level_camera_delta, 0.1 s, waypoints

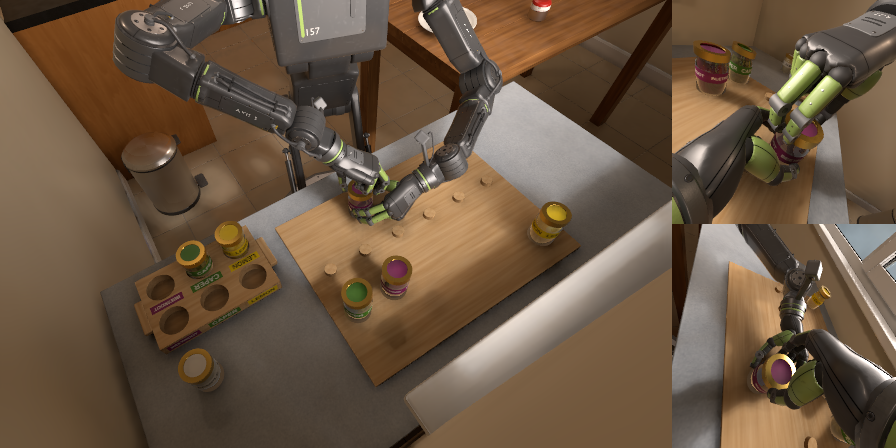R 28 699 565, 0 100 0, 100 0 -2, 52, tips 16 13 124, 24 80 125, 6 80 125, -10 43 56, -22 42 51. L 33 756 565, -83 49 26, 30 1 95, 52, tips 15 -14 124, 24 -81 126, 6 -81 126, -10 -43 56, -22 -42 51. Base. Camera 1650, -3 83 55, 100 4 0

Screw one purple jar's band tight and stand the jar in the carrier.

R501500498499514499486t498517498i499492499m500491499r500500500l500500500 L499505502501499499486t498484498i500508499m500509498r500501500l501501501 B500500500
